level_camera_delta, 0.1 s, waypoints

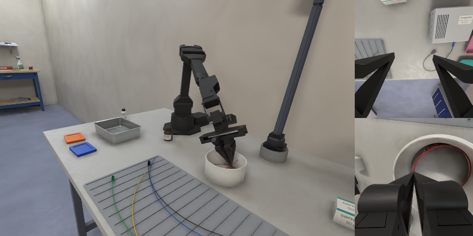R 180 310 533, 35 90 -26, -75 43 49, 0. L 378 143 219, 0 100 -7, 64 -6 -76, 66. Camera 373, 1 30 95, 100 -3 0

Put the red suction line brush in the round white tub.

R507514497498498503500 L499500500499499501500
